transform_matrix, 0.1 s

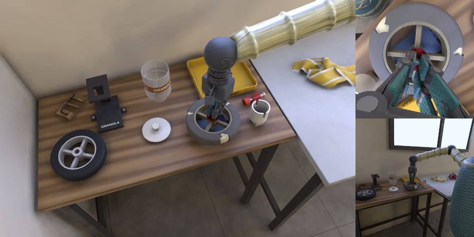R 655 -238 900, -1 1 -100, 100 7 -1, 8. Camera 349 189 1612, 43 -37 -82, -71 -70 -6
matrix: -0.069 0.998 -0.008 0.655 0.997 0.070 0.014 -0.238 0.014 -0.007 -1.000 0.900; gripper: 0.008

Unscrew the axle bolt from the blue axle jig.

matrix: -0.500 0.866 -0.005 0.659 0.866 0.500 0.011 -0.238 0.012 0.001 -1.000 0.900; gripper: 0.000
